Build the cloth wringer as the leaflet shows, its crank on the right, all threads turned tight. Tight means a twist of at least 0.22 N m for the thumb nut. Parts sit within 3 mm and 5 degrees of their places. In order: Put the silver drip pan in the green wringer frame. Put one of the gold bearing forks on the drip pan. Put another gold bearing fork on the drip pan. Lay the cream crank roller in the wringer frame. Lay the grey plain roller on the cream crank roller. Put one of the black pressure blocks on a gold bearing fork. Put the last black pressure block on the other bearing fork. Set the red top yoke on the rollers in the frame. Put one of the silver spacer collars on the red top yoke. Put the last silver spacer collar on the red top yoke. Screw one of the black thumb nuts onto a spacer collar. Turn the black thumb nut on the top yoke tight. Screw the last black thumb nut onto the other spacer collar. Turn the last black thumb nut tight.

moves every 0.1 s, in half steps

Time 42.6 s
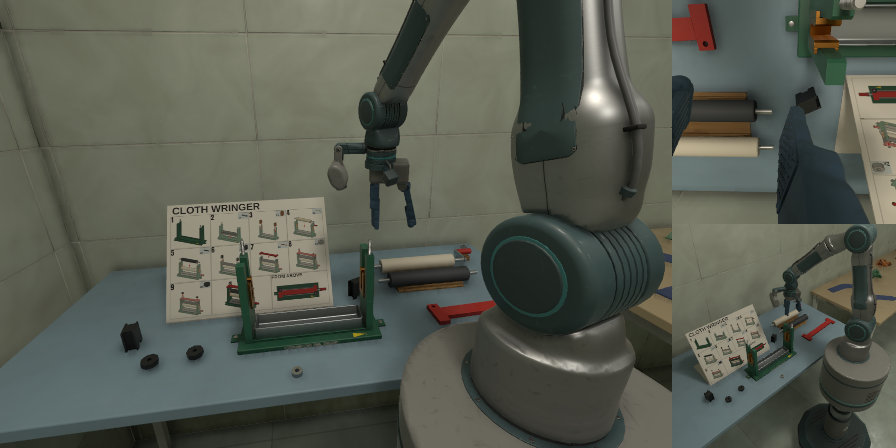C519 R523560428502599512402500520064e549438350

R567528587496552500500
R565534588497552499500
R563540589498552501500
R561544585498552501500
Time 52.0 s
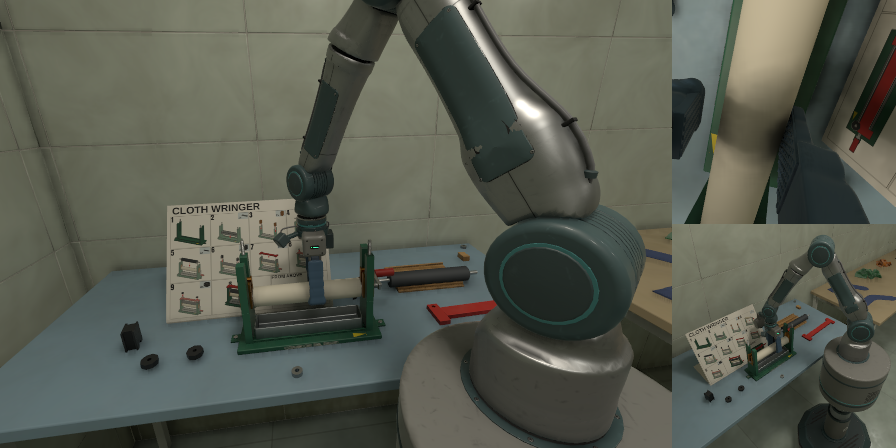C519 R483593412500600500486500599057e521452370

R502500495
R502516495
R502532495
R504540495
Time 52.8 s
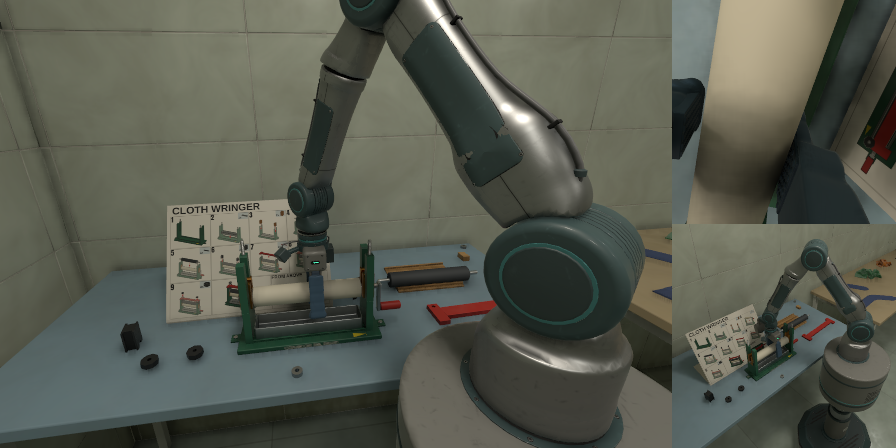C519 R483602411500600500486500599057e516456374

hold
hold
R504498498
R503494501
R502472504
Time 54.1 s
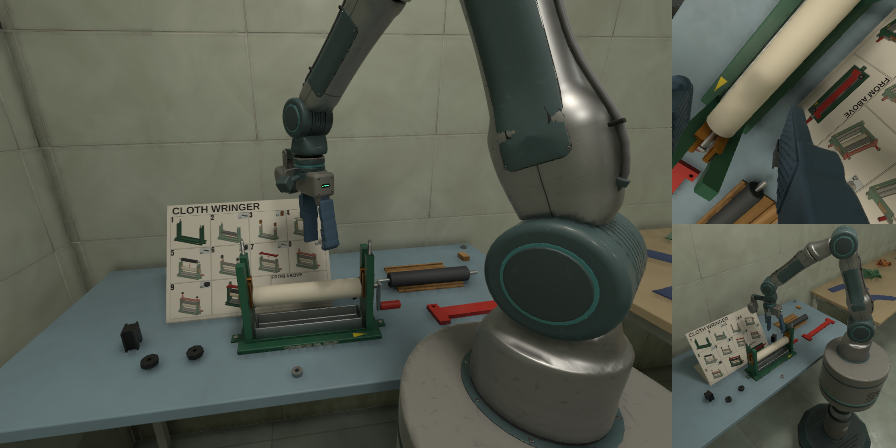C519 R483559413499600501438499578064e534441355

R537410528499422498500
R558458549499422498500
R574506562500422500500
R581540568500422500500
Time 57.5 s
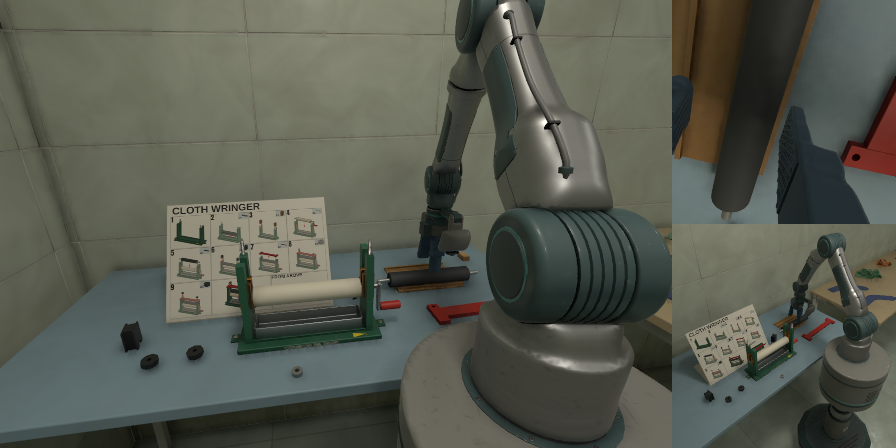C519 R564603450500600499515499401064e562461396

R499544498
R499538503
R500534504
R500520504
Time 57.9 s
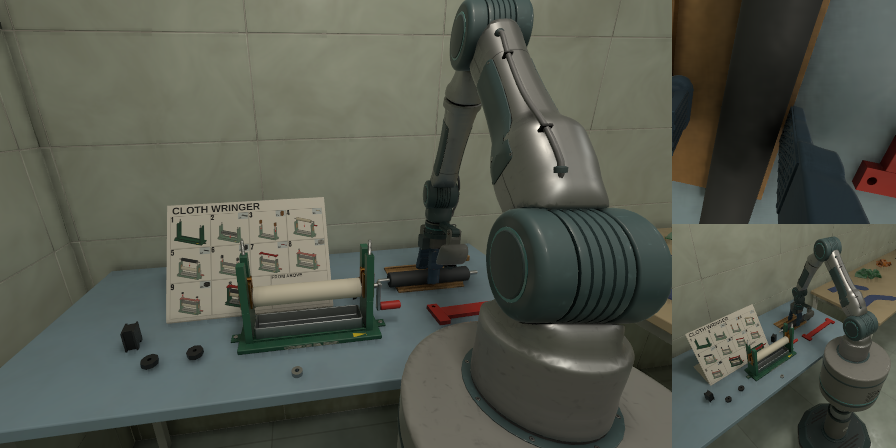C519 R564611451500600500515500401064e562467401

hold
hold
R499496498500500500460
R499496498500500500460
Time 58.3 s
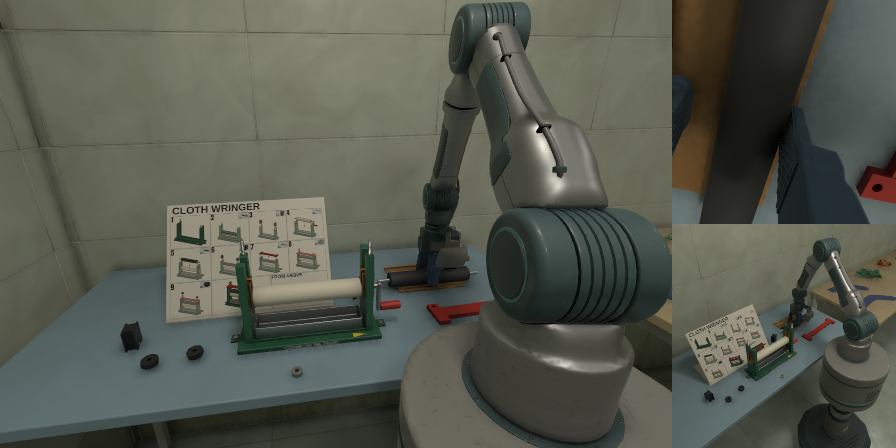C519 R564613451500600500515500401064e562467402

R499498498500500500460
R501498497500500500460
R501498497500500500490
R501498497500500500490
R501498497500500500490
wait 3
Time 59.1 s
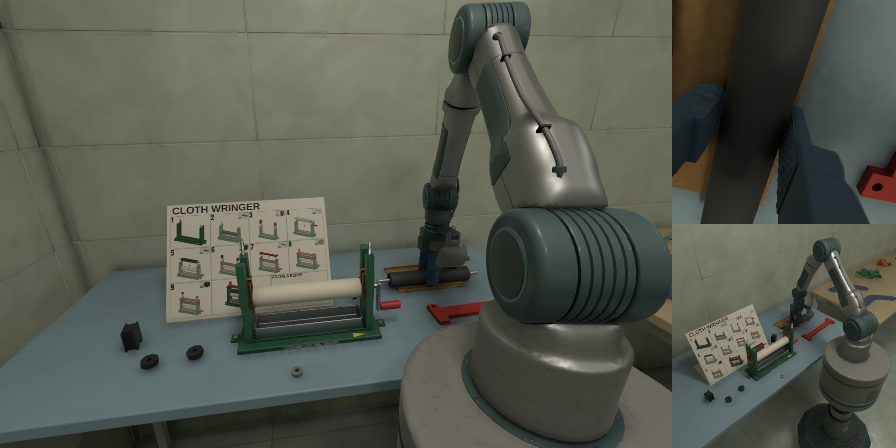C519 R564613451500600500514500401043e562467402

hold
R500474500
R496448497
R479424495
R456412485
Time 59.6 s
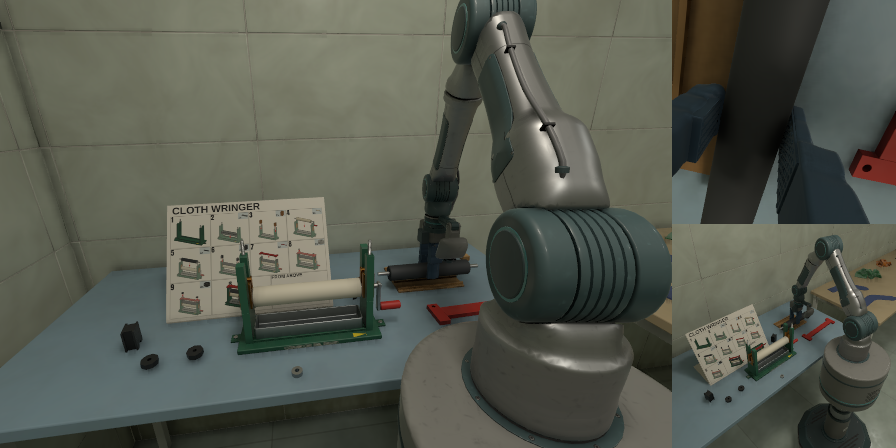C519 R563605450500600499514499401043e561462397

R434410483
R422414481
R415420477
R414420475
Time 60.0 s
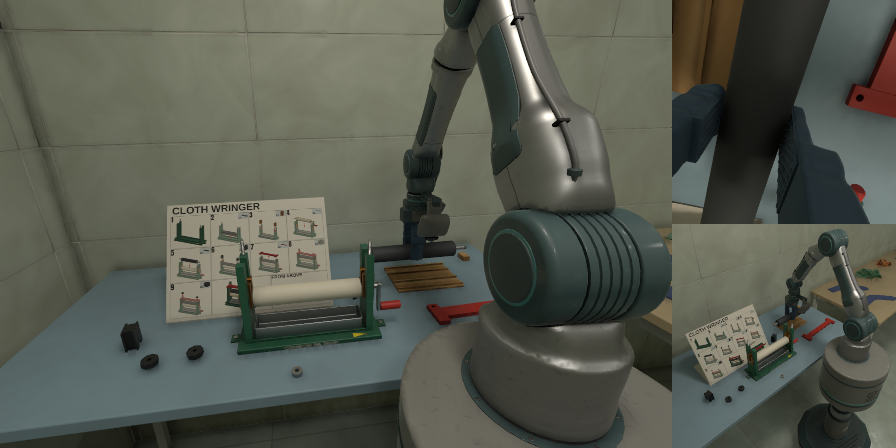C519 R548589446501600499514499401043e553452385

R414420475
R413424474
R412426470
R410430464
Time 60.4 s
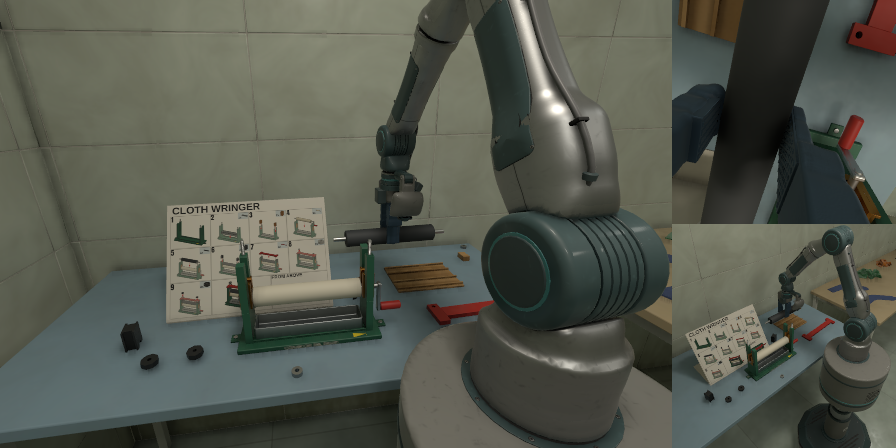C519 R530574441501600500514499401043e547446373

R410432459
R411438452
R412444445
R412450438
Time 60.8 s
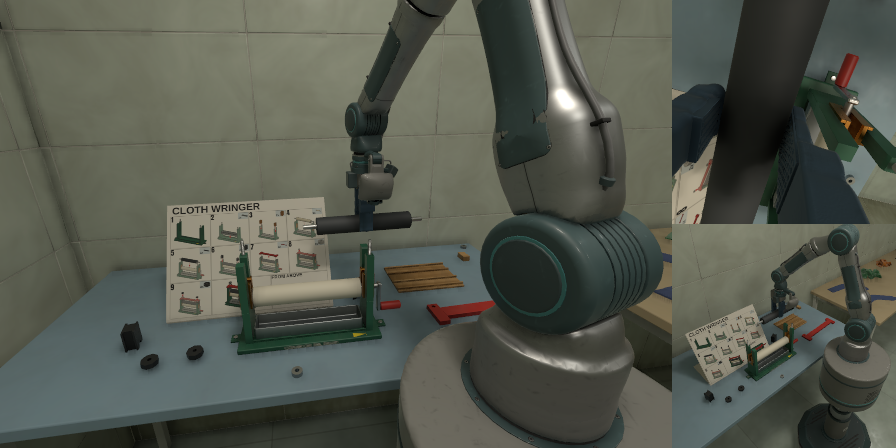C519 R512563431501600500514500401043e543442362

R416458432
R418466423
R420474418
R423480414
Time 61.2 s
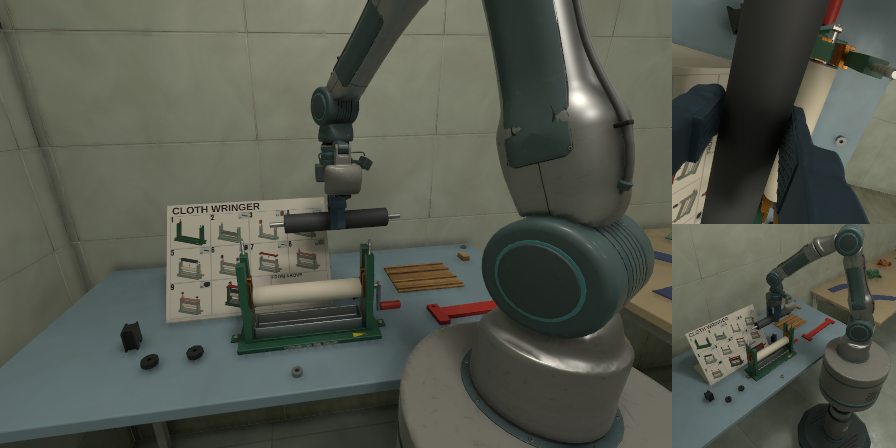C519 R495557416501600500514500401043e541439352

R423488414
R428500421
R449524443
R474546468
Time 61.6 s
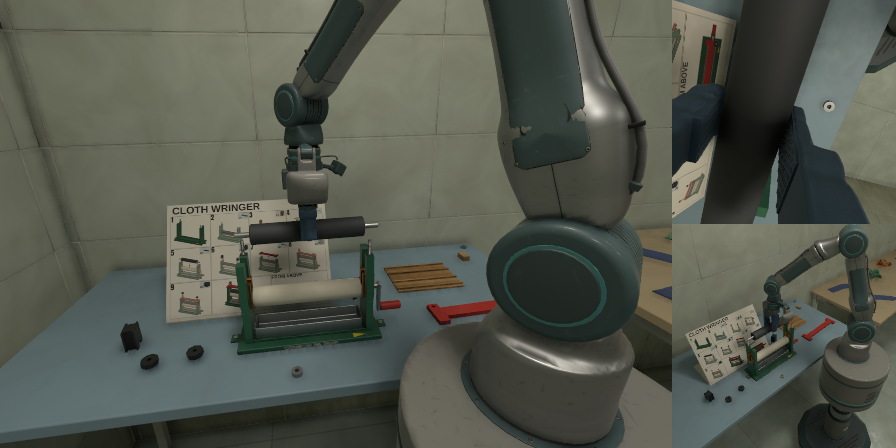C519 R481558401501600500514500401043e537439348

R492560489
R498562496
R501556497
R501544497
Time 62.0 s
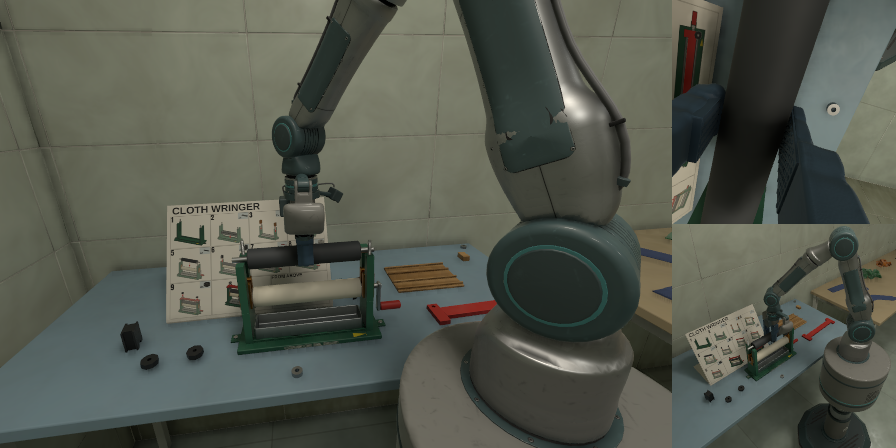C519 R480572400500600499514499401043e531442354

R503522496
hold
R502492499
hold
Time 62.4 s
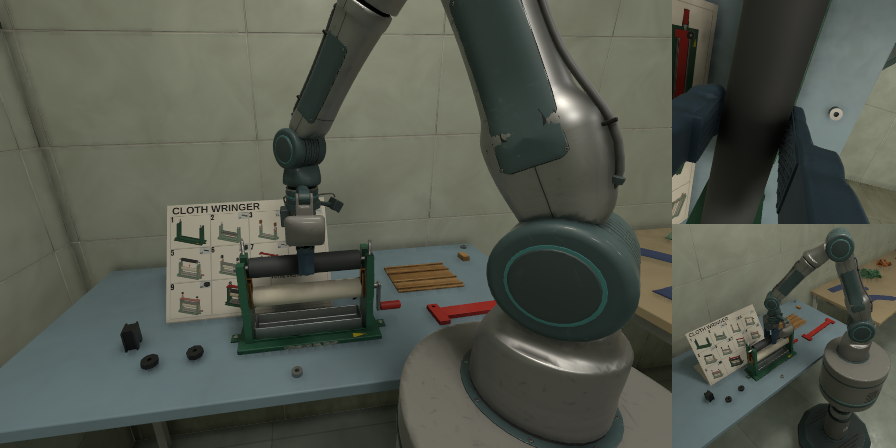C519 R480575400500600499514499401043e529443355

R502496499502500499500
R503502501
R503508501
R503510501
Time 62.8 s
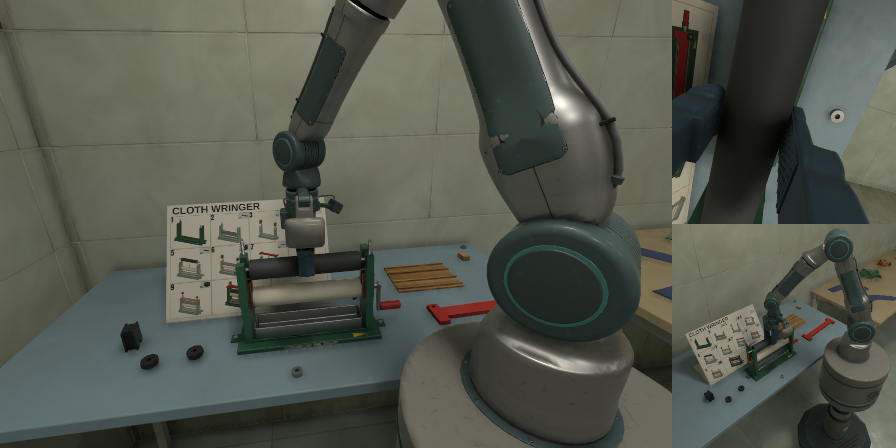C519 R480577400500600500515500401043e528444356

R504510498
R503510496
R503510496
R501510497
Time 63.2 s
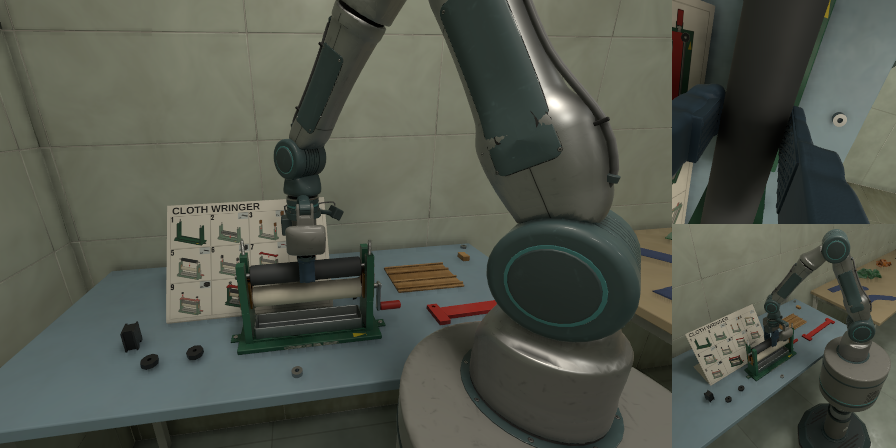C519 R480580400500600500514500401043e526445358

R502508499
R502502499
hold
R503496496
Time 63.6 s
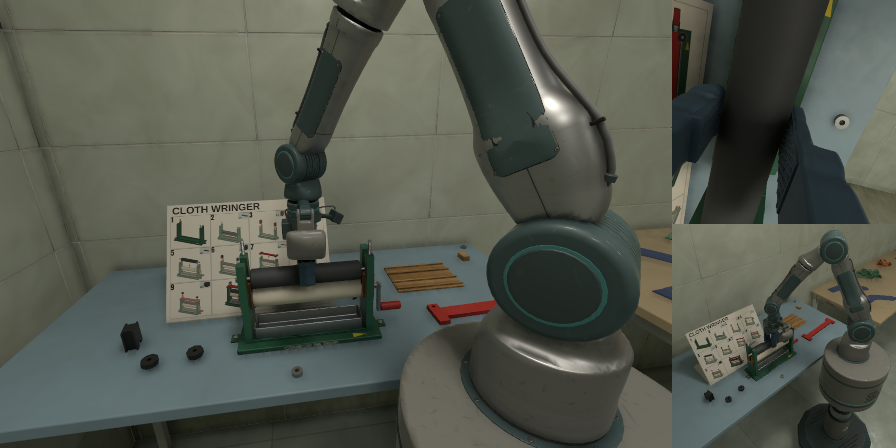C519 R480582400500600500514500401043e525445359

hold
hold
hold
R502500499500500500514
hold
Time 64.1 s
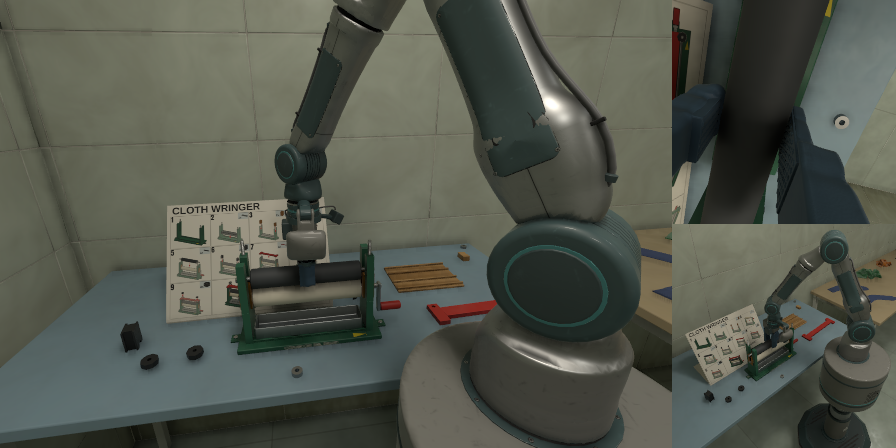C519 R480582400500600500514500401043e525445359

hold
hold
hold
hold
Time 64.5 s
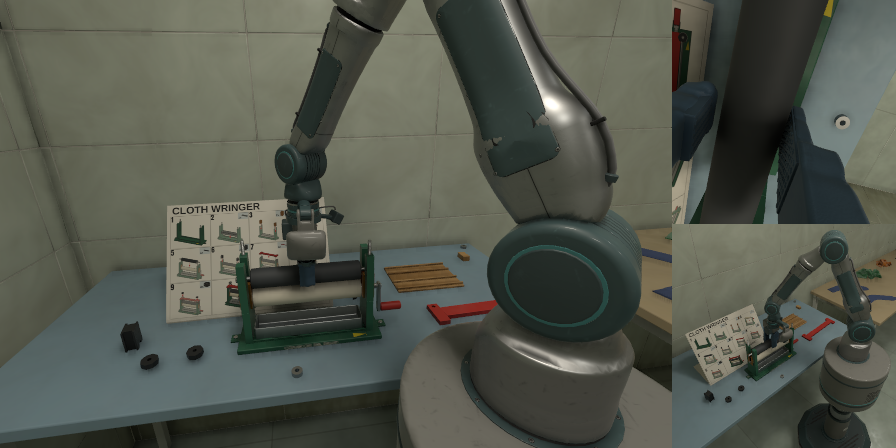C519 R480582401500600500514500401057e525446359

R503498496
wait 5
R504496498
hold
hold
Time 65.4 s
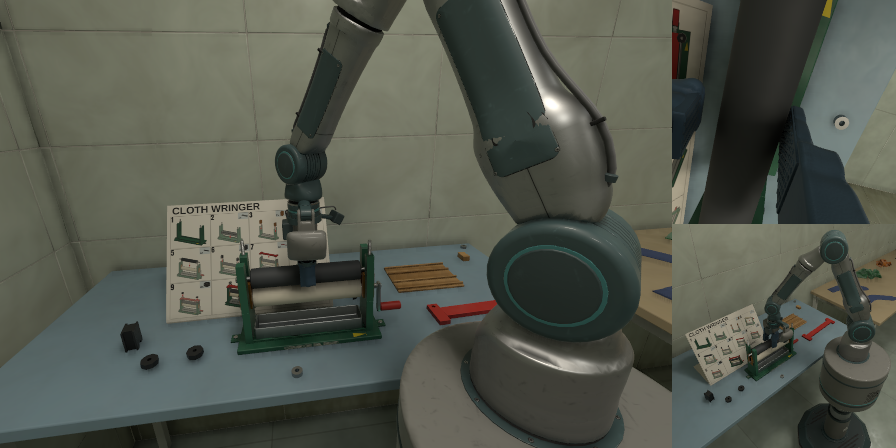C519 R480582400500600500514500401057e525445359

hold
R502470495
R501440493500498500492
R499406494500486500500
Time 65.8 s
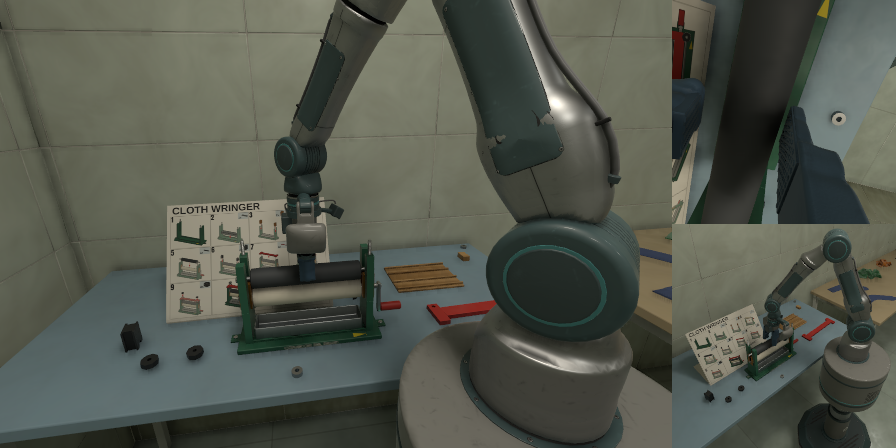C519 R480579400500600500514500401057e528443355

R494394492500474500500
R472392486500462500500
R448406475500454500500
R420434468499450498500
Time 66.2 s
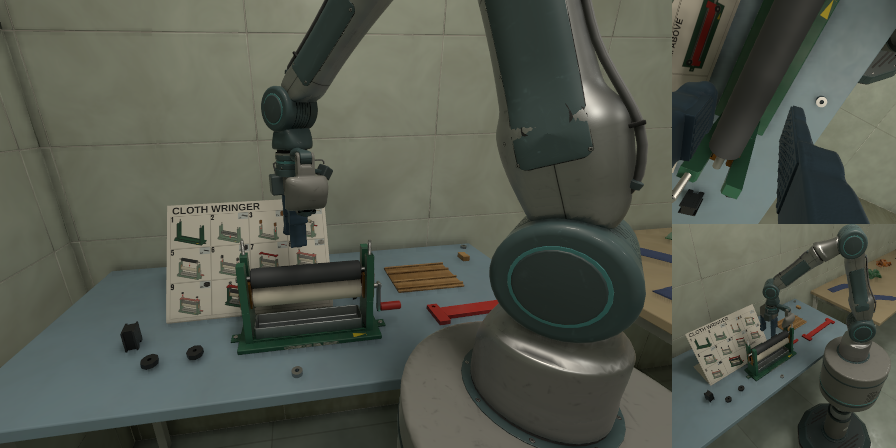C519 R475556397500600500538500408049e535439347

R400464465499450498500
R388494474500448500500
R386514486498448501500
R388528499498450501500
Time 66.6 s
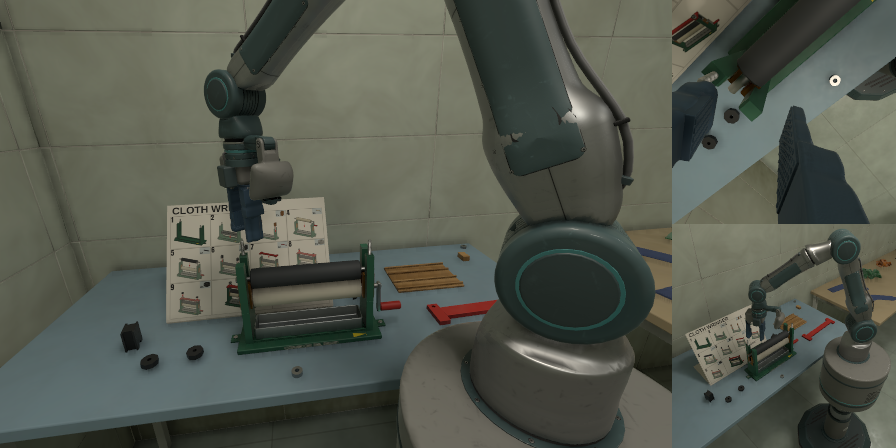C519 R453553392501600500569499427049e524443349

R390536507499450503500
R392542510500450504500
R393542512499450503500
R390544511501450502500
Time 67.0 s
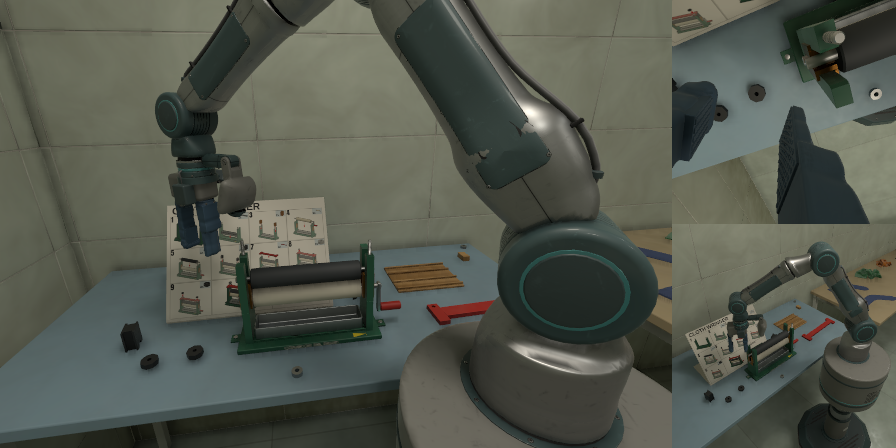C519 R431561394501600499590499455049e505454355

R390544511502450504500
R392544510502450504500
R393542512500450504500
R393546512499448503500
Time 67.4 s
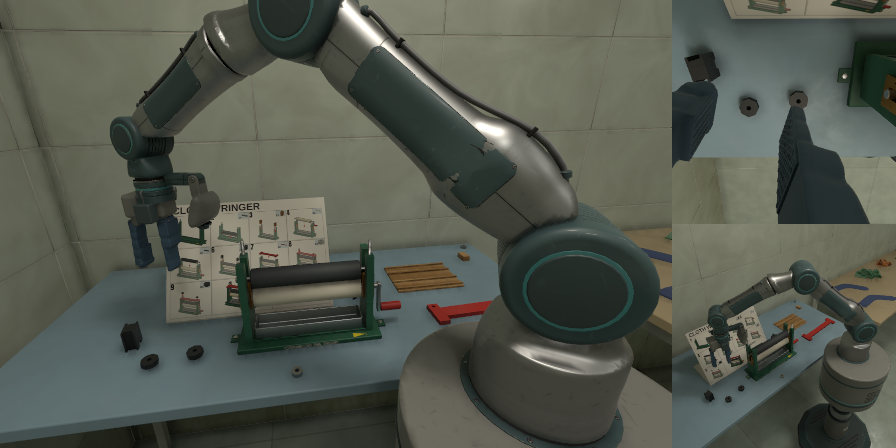C519 R408570397501600500599499489049e488470360

R396552513501448502500
R410566510501450502500
R430578508500454504500
R459576504500462504500
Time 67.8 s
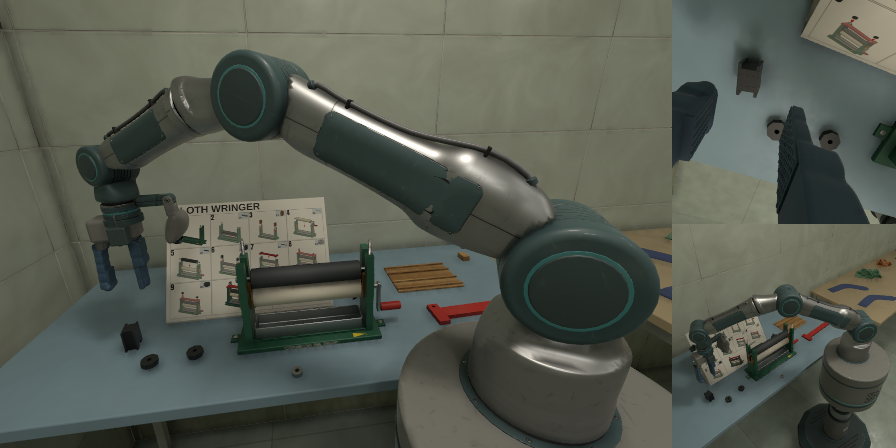C519 R390583399501600500597499525049e474493364

R482560500502472504500
R495532498
R499510498501494502500
R502498499
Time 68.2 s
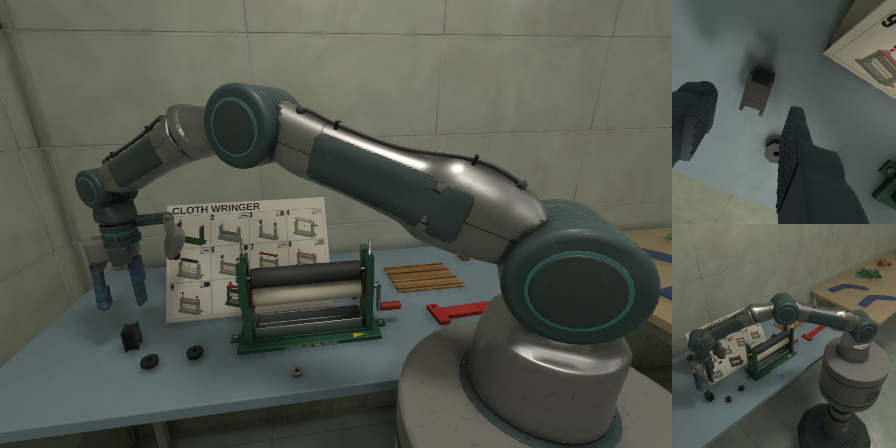C519 R387591400500600500593500537049e471499364

hold
R501500497
R496518493500504500500
R491538487500506500500
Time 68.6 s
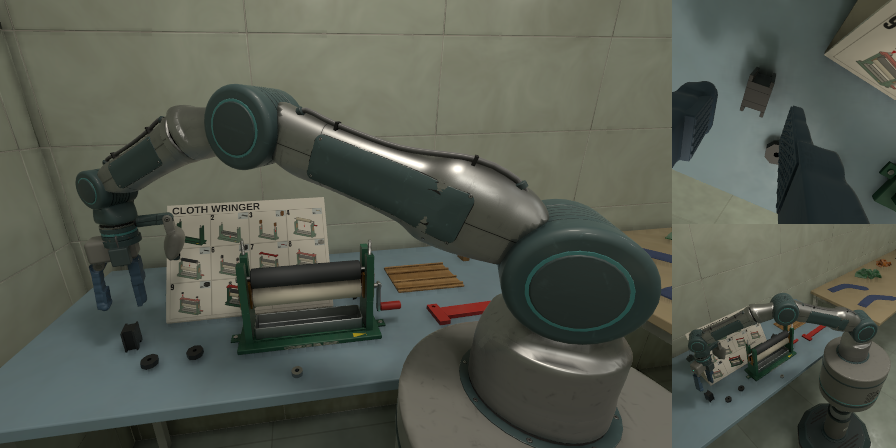C519 R386592399500600500593500537049e471500364

R491554487500508500500
R494552489
R500542496500504500500
R501528497
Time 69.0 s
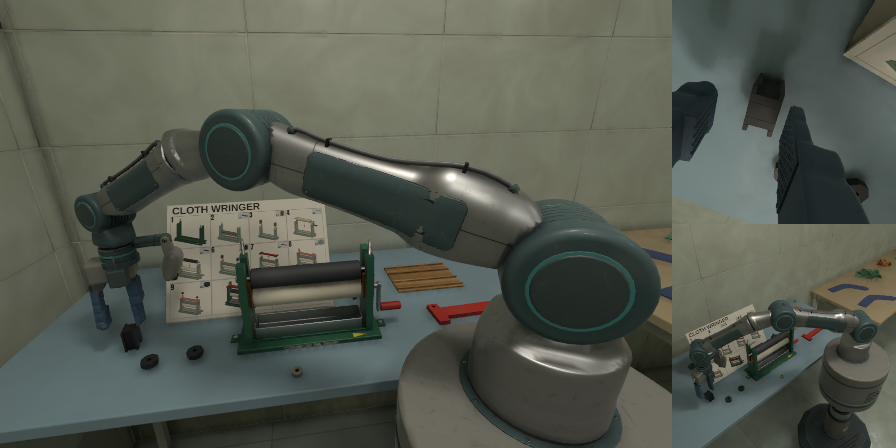C519 R385603398500600500594500533049e468507364

R502522499
R501520497501500502500
R500518496
R497516495
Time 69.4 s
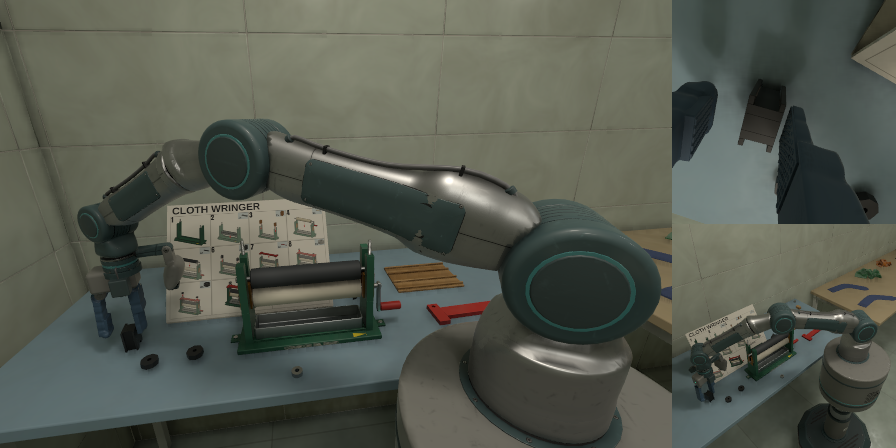C519 R384607398500600500595500532049e467510364

R498510496
hold
hold
R501494497500500500460
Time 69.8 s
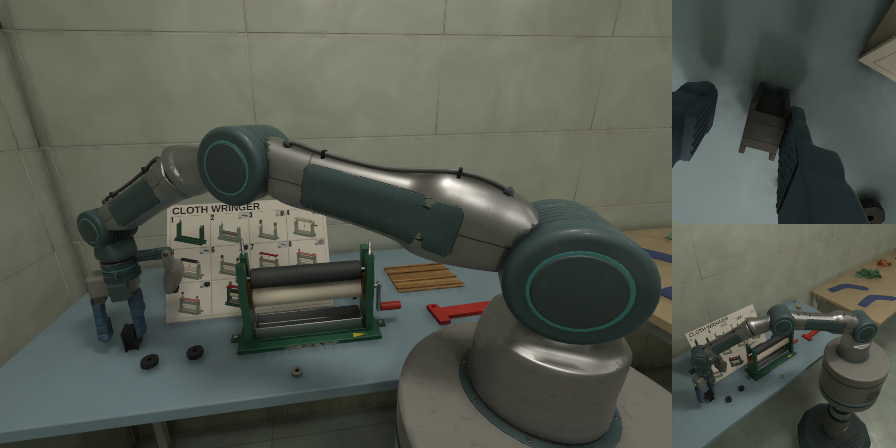C519 R384610397500600500595500532049e467512364

R501496497500500500460
R503498496500500500460
R504498498500500500467
hold
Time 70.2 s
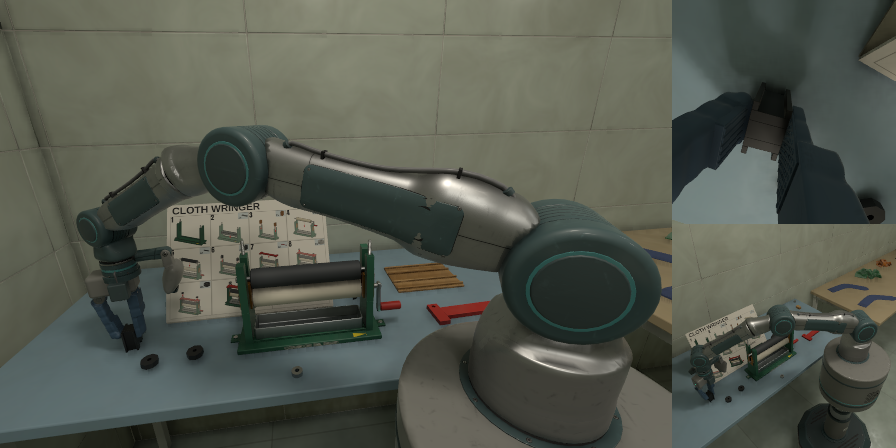C519 R383609397500600500595500532025e467512364

hold
hold
hold
R504472498
R507446496
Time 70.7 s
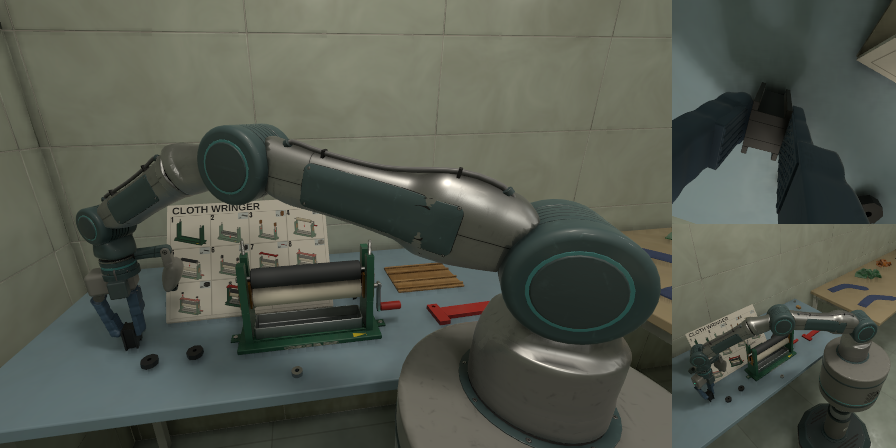C519 R383607397500600500595500532024e467512364

R524422498501502502500
R546416501500506500500
R567412503500508500500
R582416504499506498500
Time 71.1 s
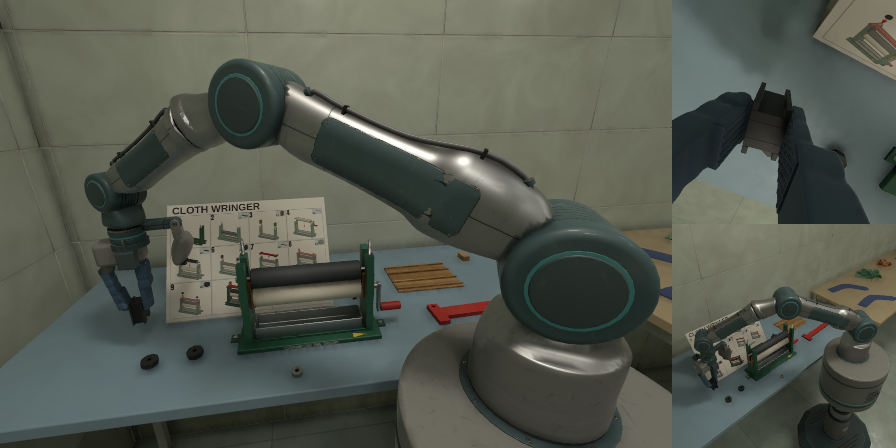C519 R393590398499600500596501529024e474493363

R590420502501506497500
R592422503501508497500
R592422503501508497500
R593422505499506498500
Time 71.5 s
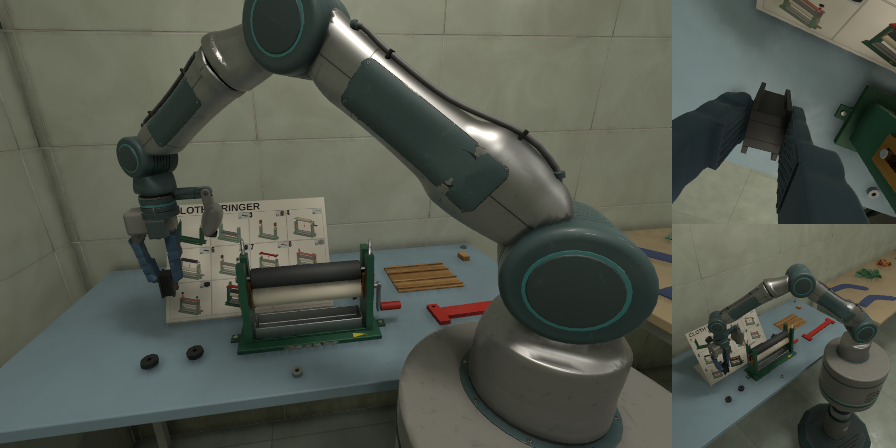C519 R412575399499600501597500524024e488472361

R590422504499506498500
R590422504499508498500
R592422503501508497500
R593422505501506497500
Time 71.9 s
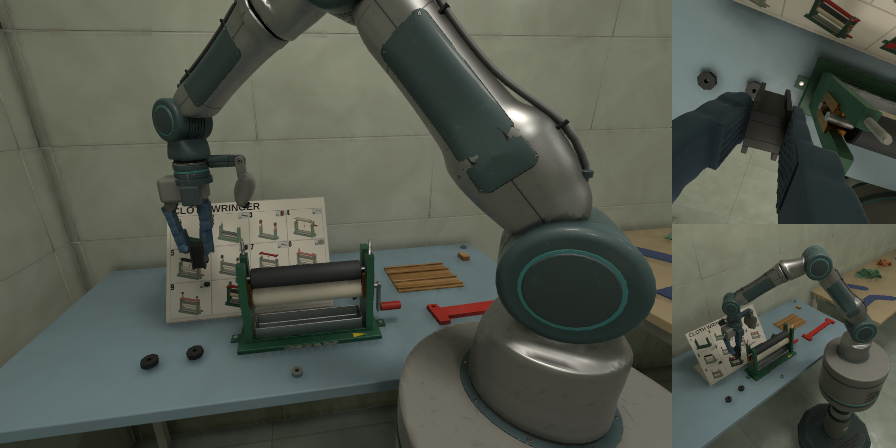C519 R430560400499600501598500519024e504456358

R593424505499506498500
R590432504498506496500
R576468502498506496500
R553506501501504497500
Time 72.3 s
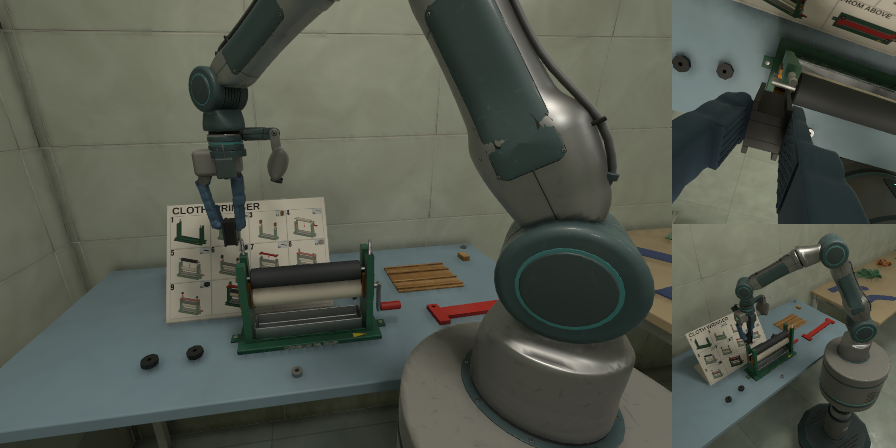C519 R447550401500600500599500515025e518447354

R528536501
R511540499
R504528498
hold
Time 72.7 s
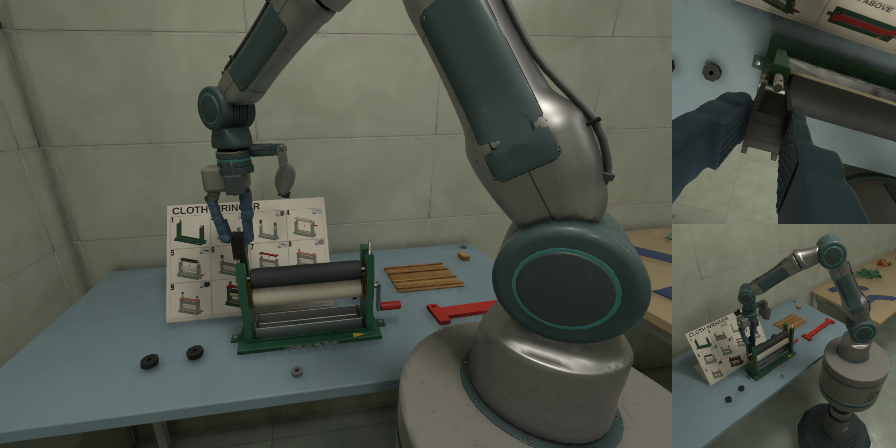C519 R449558402501600501599499515024e518447355

hold
hold
R502504499500502500500
R502514499498502501500
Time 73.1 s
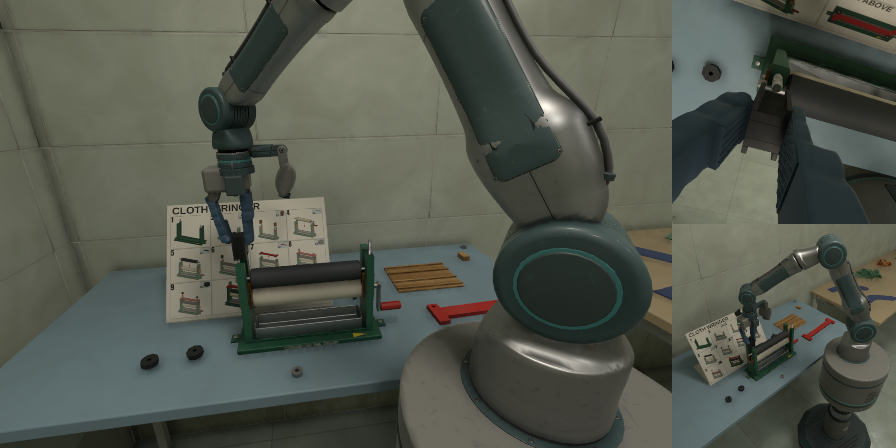C519 R449558402501600501599499515024e518447355

R502520499
R502522499
R502530499
R503540496
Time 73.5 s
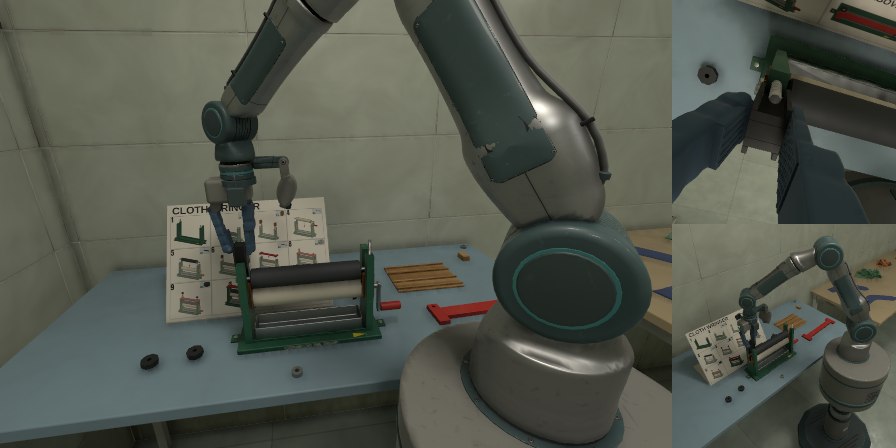C519 R449564402501600500599499514024e516449357

R503540496
R503532496
R502524499
R502516499
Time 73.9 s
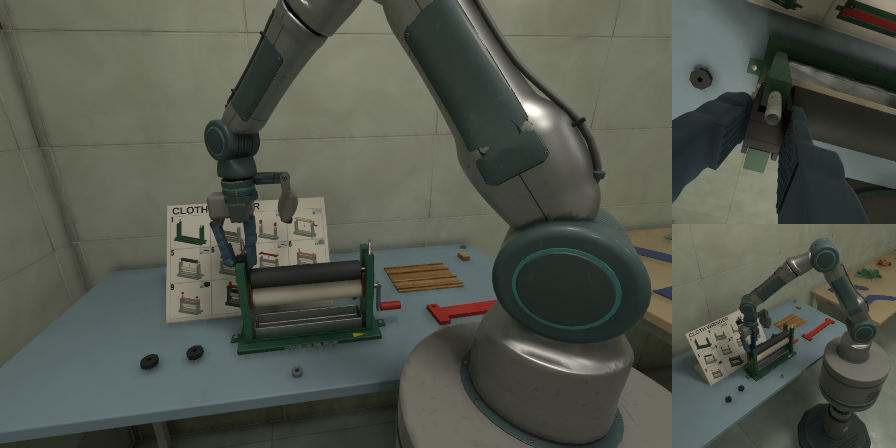C519 R449571402501600500599499514024e513451359

R502508499
hold
hold
R503498496500500500514
hold
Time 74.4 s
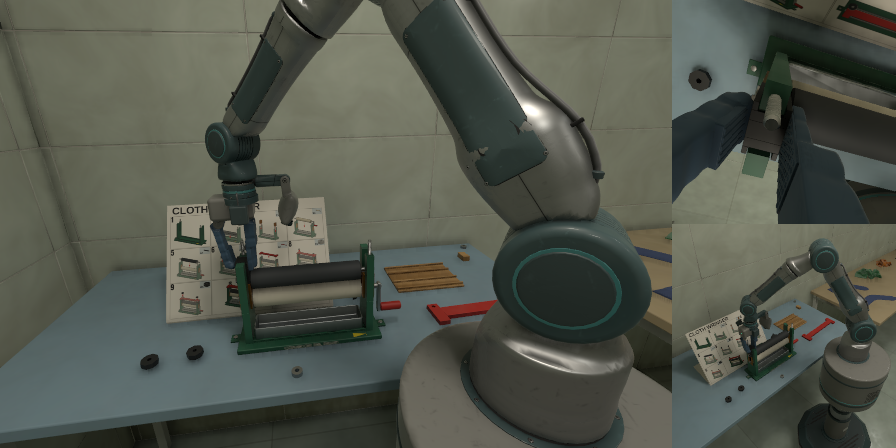C519 R449572402500600500599500514024e512451359

hold
hold
hold
R502498499
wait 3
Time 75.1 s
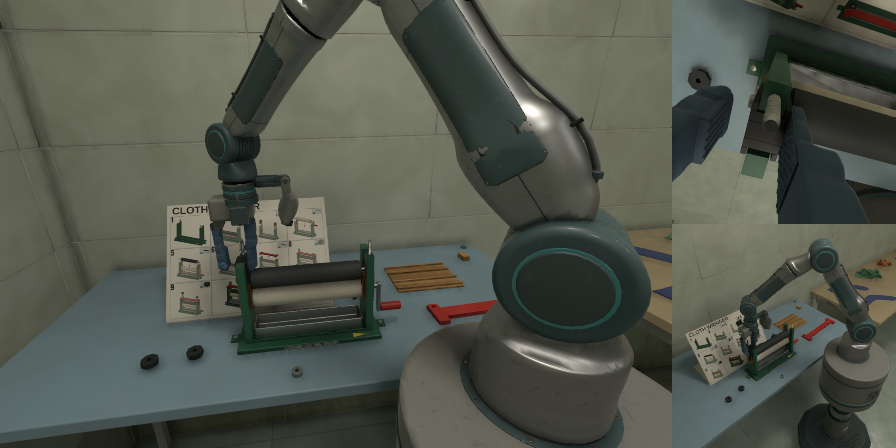C519 R449572402501600500599500514039e512452359

R504472498
R505444497
R505414497501502502500
R509402500500508500500
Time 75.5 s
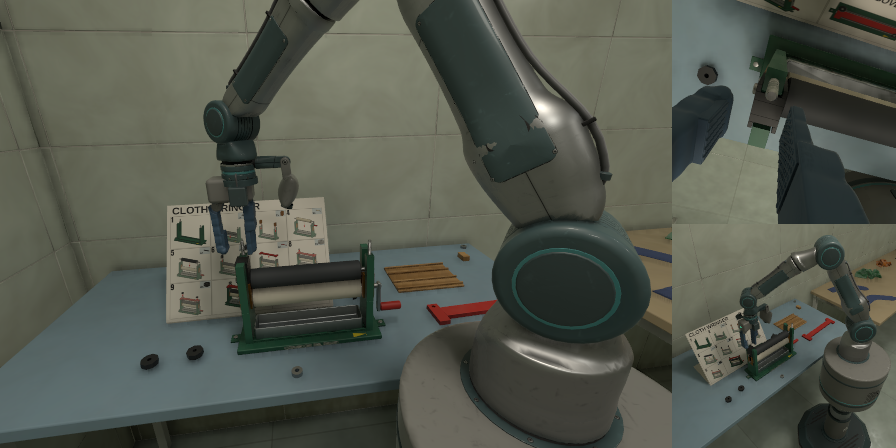C519 R450560402500600500599500513039e516448356

R528410514497518499500
R554436530496528500500
R575480544496534500500
R585518548496534500500
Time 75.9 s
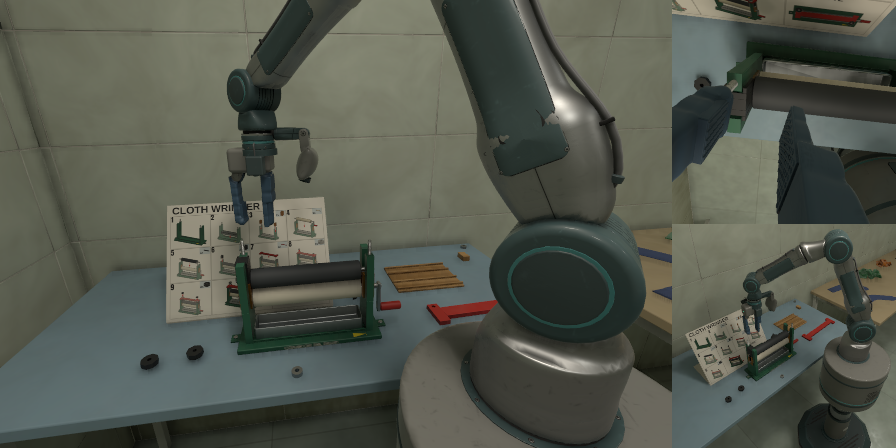C519 R461551409499600498600500493039e525444355

R587540549496534500500
R587544549496536500500
R589542548496536500500
R586542547496534500500
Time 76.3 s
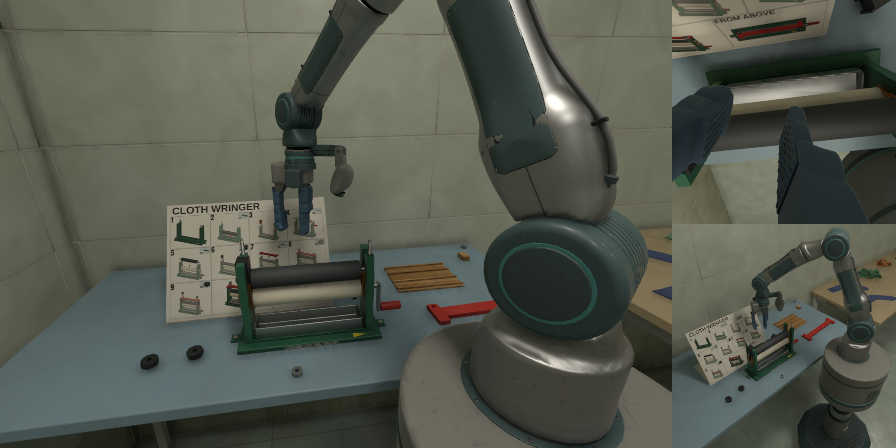C519 R479560419497600494595501469039e530444360

R586542547496534500500
R587544549496534502500
R587544549496534502500
R587544549498534501500
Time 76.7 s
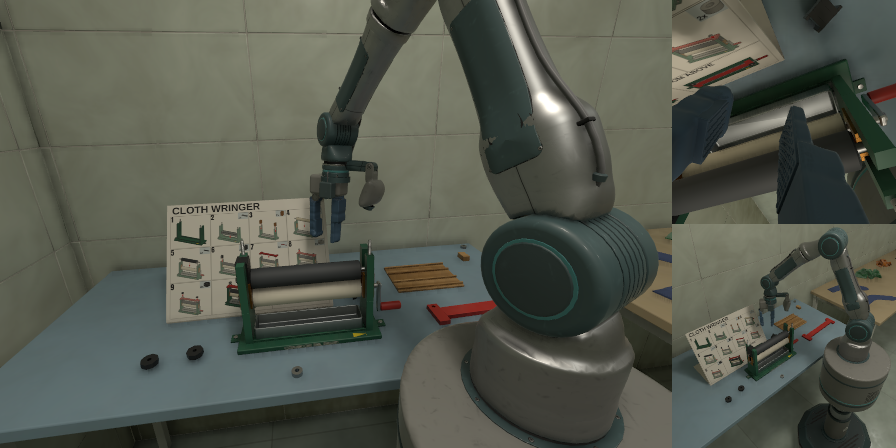C519 R496570430494599491585501447039e535446369

R585546548498536501500
R581552545496536502500
R569562540496534502500
R554572530498532501500
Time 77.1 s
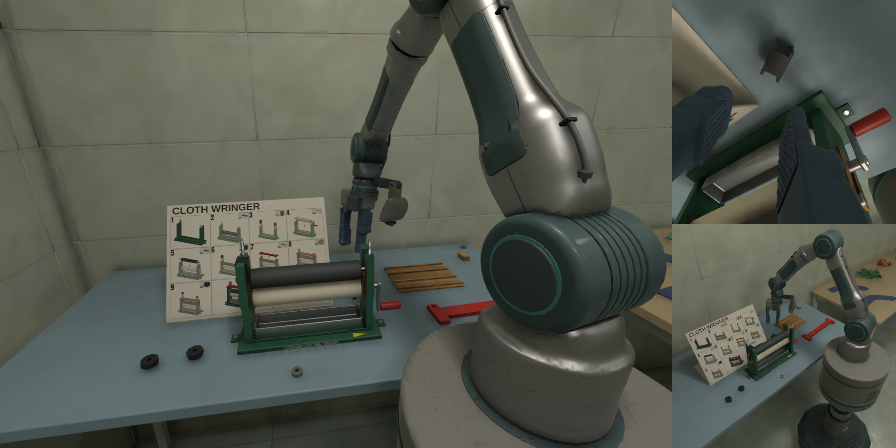C519 R510580438490599490571500429039e540451380

R534566516500524500500
R516550505500518500500
R504524500
R502508499
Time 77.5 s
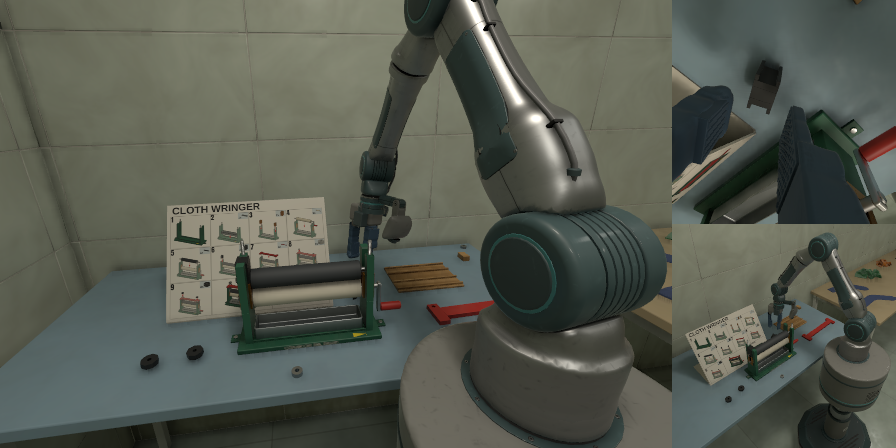C519 R514591441488599491560500420039e540456387

hold
hold
R493518495499502503500
R486538494497506506500
R485554492496506509500
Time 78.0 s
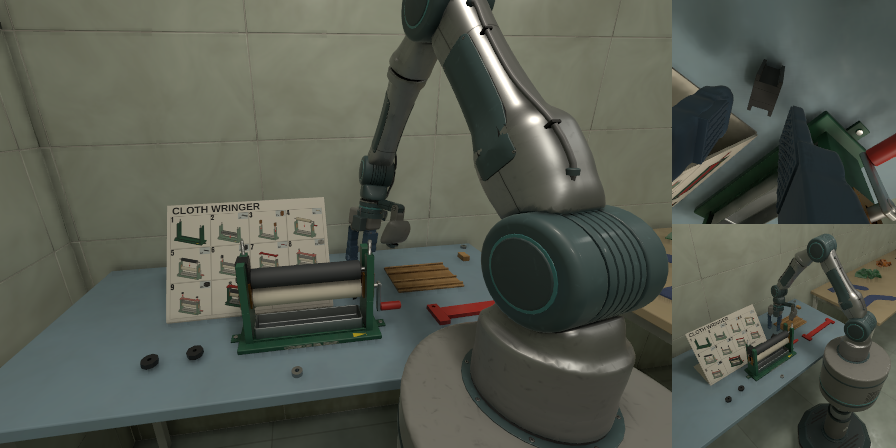C519 R513595440486599490559500419039e539458390

R491552496496506509500
R497542495497504506500
R501528497
R501522497
